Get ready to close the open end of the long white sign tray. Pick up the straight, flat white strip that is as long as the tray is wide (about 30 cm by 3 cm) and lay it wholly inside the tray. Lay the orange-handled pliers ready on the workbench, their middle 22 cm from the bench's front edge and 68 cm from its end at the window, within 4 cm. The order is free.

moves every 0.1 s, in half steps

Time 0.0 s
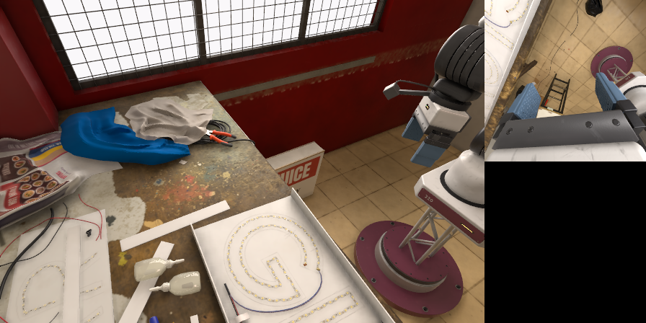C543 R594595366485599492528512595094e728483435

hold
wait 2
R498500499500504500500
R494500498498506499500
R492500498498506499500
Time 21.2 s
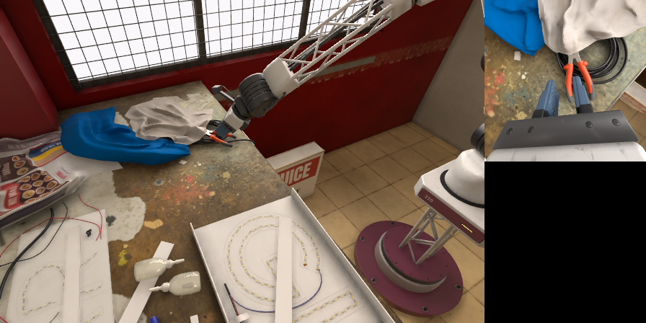C543 R480637441440578517528500596027e638507435

hold
R500504500
R503516497
R505528495500502500500
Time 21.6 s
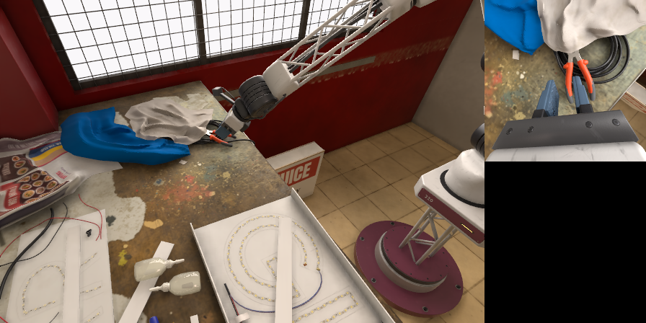C543 R481640440440578518528500596027e637508435

R507532496
R505534497499502502500
R502532499
R502528501
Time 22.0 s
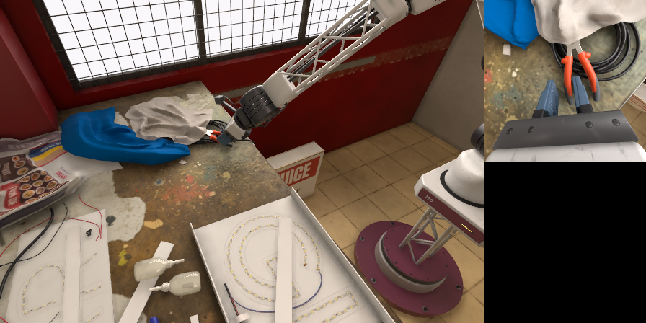C543 R481647440440578518529500596027e635510434

R500526500
R500520500
R500510500
R500504500
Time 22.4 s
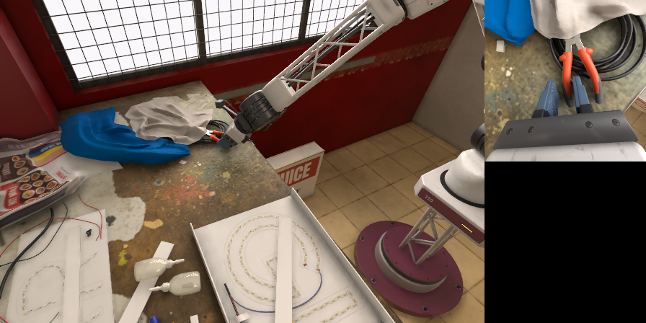C543 R482650440440578518529500596027e633512434

hold
R500502500498500499473
hold
hold
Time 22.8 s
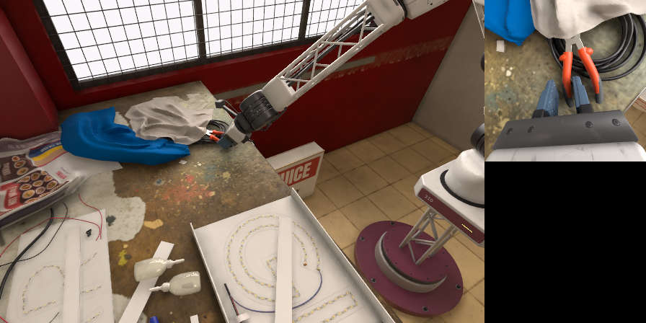C543 R482650440440578518529501596021e633512434

hold
R498502499500500500500
hold
hold
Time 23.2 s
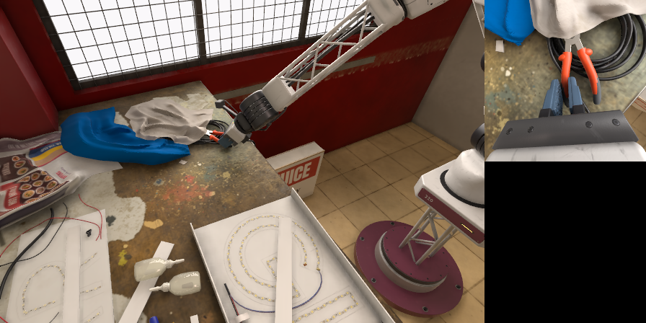C543 R482650440440578518529500596014e633512434

hold
hold
R502492501499500496500
R504484499496500491500
R512478495496500486500
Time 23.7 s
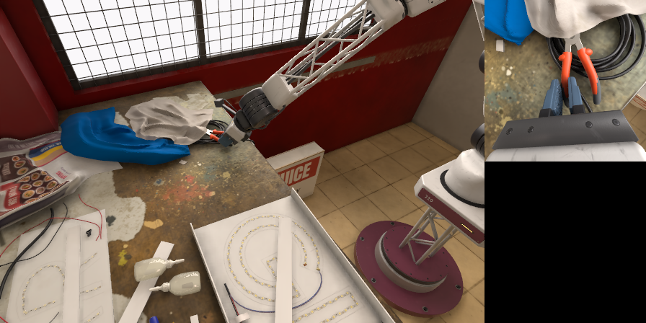C543 R482649440443580517529500596014e633511434

R523476494498500487500
R539474488499500489500
R552474479499500489500
R537466457498500491500
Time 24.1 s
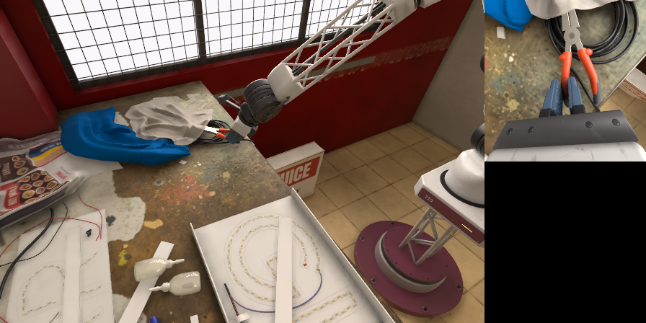C543 R490643437450585516529500596014e639506433

R510462434
R491470414499500498500
R481484399499500498500
R476498393
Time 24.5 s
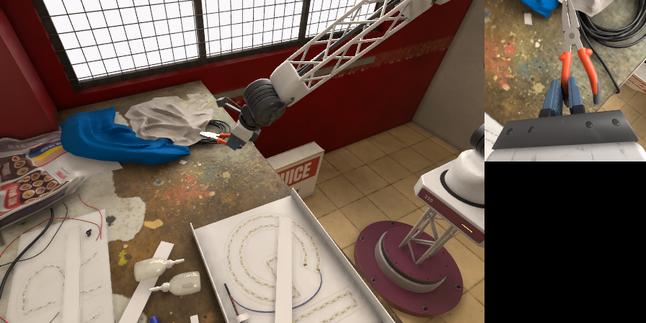C543 R490638420453587515529500596014e641505427

R474504393501500498500
R474510395499500496500
R475512397
R480528411
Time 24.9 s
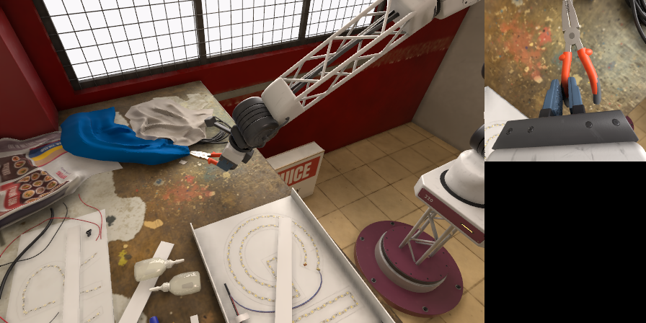C543 R484640397455588514529499596014e635510417

R483540429500498500500
R488542455
R495536480500500500500
R500528494
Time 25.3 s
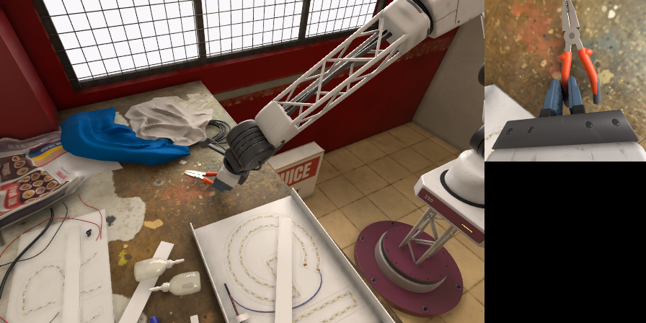C543 R481648386456589514529499596014e629516411

R501524498
R500512500
hold
hold
